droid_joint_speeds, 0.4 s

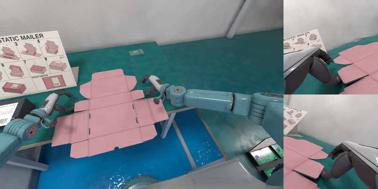R joints 52 46 -78 95 -25 -27 116, 584 -148 35, 42 46 -79, 88 0 47, 52, tips 16 13 125, 21 80 126, 4 80 125. L joints 26 47 -37 90 39 -11 36, 583 248 34, 41 -46 -78, -88 0 -47, 53, tips 17 -13 125, 21 -80 126, 4 -81 125. Torso joints 299. Base. Head -14 52. Camera 145 -19 548, 60 -15 -78, -25 -97 0

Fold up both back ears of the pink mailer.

[0.11, -0.09, -0.09, 0.04, 0.10, -0.08, 0.00, 0.46, 0.000, 0.000, 0.000, 0.000, 0.000, 0.000, 0.000, 0.000, 0.000, 0.00, -0.11, 0.07, 0.10, -0.05, -0.13, 0.02, 0.45, 0.000, 0.000, 0.000, 0.000, 0.000, 0.000, 0.000, 0.000, 0.000, 0.000, 0.000, 0.000, 0.000, 0.00, 0.00]
